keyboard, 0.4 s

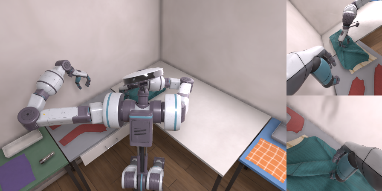R -232 1204 1339, -2 100 1, -73 -2 68, 34, tips 21 31 153, 30 85 155, 6 86 154. L -542 984 1253, -8 99 -6, -74 -10 -67, 40, tips 21 -28 153, 30 -88 154, 6 -88 154. Base. Camera 1292, -3 66 75, 100 5 0

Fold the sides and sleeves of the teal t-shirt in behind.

R> a6 f7 w3 e16 x1
